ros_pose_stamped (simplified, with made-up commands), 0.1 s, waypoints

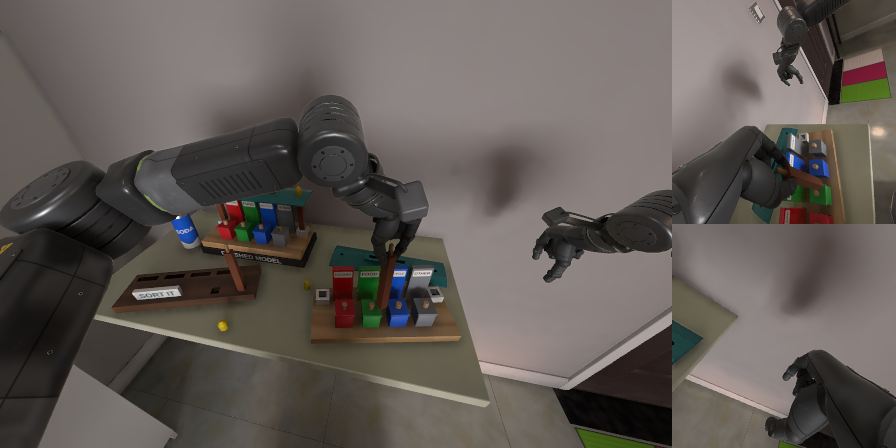R 498 -466 120, 0 0 -100, 95 -31 0, 37, tips 15 11 124, 15 83 126, 6 43 74, -10 40 66, -21 39 59. L 400 -84 237, 0 1 -100, -53 85 1, 6, tips 15 -31 124, 16 -58 125, 7 -45 62, -10 -43 56, -22 -42 51. Base. Camera 120 0 499, 81 2 -58, 3 -100 0
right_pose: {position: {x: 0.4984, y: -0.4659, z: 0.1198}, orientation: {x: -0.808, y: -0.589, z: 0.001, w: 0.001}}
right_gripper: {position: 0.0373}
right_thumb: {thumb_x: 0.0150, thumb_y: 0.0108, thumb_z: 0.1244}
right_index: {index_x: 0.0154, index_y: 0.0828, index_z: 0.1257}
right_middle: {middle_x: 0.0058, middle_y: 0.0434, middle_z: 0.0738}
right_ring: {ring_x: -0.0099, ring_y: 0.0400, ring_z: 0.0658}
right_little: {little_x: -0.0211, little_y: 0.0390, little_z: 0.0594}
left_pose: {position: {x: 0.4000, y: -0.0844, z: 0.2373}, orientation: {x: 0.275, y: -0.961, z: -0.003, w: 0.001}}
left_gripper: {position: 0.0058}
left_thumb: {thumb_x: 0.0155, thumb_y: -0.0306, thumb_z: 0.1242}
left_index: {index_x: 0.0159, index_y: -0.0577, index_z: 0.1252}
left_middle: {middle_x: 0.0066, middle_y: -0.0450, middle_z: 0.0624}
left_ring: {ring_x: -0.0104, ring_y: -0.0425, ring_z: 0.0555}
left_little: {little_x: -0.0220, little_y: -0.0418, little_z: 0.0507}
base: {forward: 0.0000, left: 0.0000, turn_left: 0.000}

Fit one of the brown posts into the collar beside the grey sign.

right_pose: {position: {x: 0.4981, y: -0.4655, z: 0.1199}, orientation: {x: -0.808, y: -0.589, z: 0.001, w: 0.002}}
right_gripper: {position: 0.0370}
right_thumb: {thumb_x: 0.0150, thumb_y: 0.0109, thumb_z: 0.1244}
right_index: {index_x: 0.0154, index_y: 0.0830, index_z: 0.1257}
right_middle: {middle_x: 0.0058, middle_y: 0.0434, middle_z: 0.0739}
right_ring: {ring_x: -0.0099, ring_y: 0.0400, ring_z: 0.0659}
right_little: {little_x: -0.0216, little_y: 0.0391, little_z: 0.0597}
left_pose: {position: {x: 0.4068, y: -0.1428, z: 0.2391}, orientation: {x: 0.198, y: -0.980, z: 0.000, w: 0.002}}
left_gripper: {position: 0.0000}
left_thumb: {thumb_x: 0.0161, thumb_y: -0.0430, thumb_z: 0.1204}
left_index: {index_x: 0.0172, index_y: -0.0466, index_z: 0.1213}
left_middle: {middle_x: 0.0066, middle_y: -0.0450, middle_z: 0.0622}
left_ring: {ring_x: -0.0097, ring_y: -0.0420, ring_z: 0.0559}
left_little: {little_x: -0.0216, little_y: -0.0418, little_z: 0.0507}
base: {forward: 0.0001, left: 0.0006, turn_left: 0.000}
